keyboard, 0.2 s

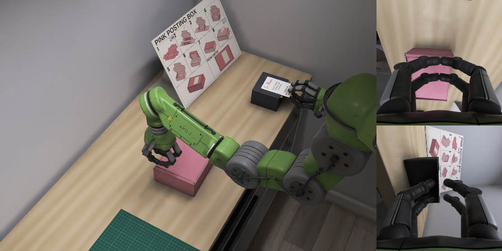R 393 1213 1279, -89 0 45, 0 -100 0, 16, tips 18 -15 146, 18 16 146, -18 16 146, -18 -19 146. L -85 1147 895, 3 100 -2, -89 4 45, 0, tips 18 8 130, 18 -5 130, -18 -6 130, -18 7 130. Base. Camera 1287, 0 74 67, 100 0 0

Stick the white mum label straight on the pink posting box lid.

R> a4 w1 x2 index 0 -2 -1 middle 0 -2 0 ring 0 2 0
